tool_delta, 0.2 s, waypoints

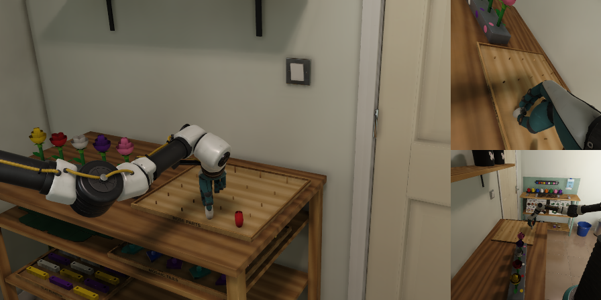R -80 636 1215, 0 100 0, -12 0 99, 13, tips 15 29 124, 24 57 125, 7 58 125, -10 40 65, -21 39 59. Base. Camera 693, -2 37 93, 100 5 0

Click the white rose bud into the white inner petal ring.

R500500490500500500487t501505499i500498500m500498499r500500498l500500497 B500499500
